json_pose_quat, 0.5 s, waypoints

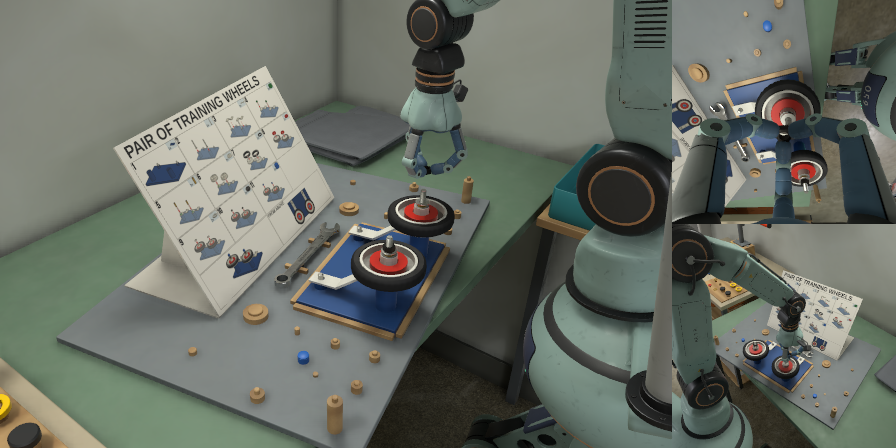R 273 -98 178, 0 -1 -100, -71 70 -1, 13, tips 0 -15 132, 12 7 132, -13 6 132. Base. Camera 35 789 644, 35 -77 -53, -91 -42 0
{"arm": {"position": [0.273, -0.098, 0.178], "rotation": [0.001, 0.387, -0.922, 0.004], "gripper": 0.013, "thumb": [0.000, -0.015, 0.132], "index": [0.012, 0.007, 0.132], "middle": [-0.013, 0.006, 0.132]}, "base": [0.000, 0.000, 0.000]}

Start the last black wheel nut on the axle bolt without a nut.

{"arm": {"position": [0.272, -0.084, 0.177], "rotation": [-0.003, 0.467, -0.884, 0.003], "gripper": 0.000, "thumb": [0.000, -0.011, 0.130], "index": [0.006, 0.004, 0.128], "middle": [-0.007, 0.004, 0.128]}}
